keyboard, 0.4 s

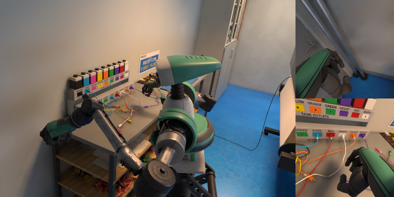R 36 650 1593, -34 92 -18, -49 -2 87, 13, tips 17 27 106, 17 67 108, 7 44 74, -10 40 66, -21 39 59. L -303 532 756, -22 96 16, 95 17 26, 13, tips 17 -27 107, 17 -67 108, 6 -44 74, -10 -40 66, -21 -39 60. Base. Camera 756, 4 39 92, 100 -9 0

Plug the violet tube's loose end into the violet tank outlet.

R> d43 f47 w29 k1 q2 x1
